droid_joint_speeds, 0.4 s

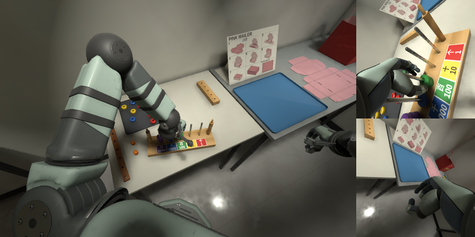R joints 154 51 22 124 46 11 -24, 477 -310 237, 0 1 -100, 99 -14 0, 9, tips 15 24 91, 15 55 91, 5 37 62, -9 34 55. L joints 118 13 30 124 37 38 8, 453 138 79, 0 0 -100, -100 -1 0, 36, tips 12 -15 105, 20 -64 106, 5 -64 105, -8 -35 49. Torso joints 729. Base. Head 21 54. Camera 122 25 692, 54 21 -81, 35 -94 0

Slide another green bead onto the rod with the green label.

[0.00, 0.00, 0.00, 0.01, 0.00, 0.00, 0.00, 0.89, 0.000, 0.000, 0.000, 0.000, 0.000, 0.000, 0.000, 0.000, 0.000, 0.000, 0.000, 0.000, 0.13, 0.02, 0.03, 0.08, 0.04, -0.07, 0.04, 0.49, 0.001, 0.005, 0.000, 0.000, 0.000, 0.000, 0.000, -0.005, 0.000, 0.000, 0.002, 0.011, 0.000, 0.000, 0.000, 0.000, 0.00, 0.00]
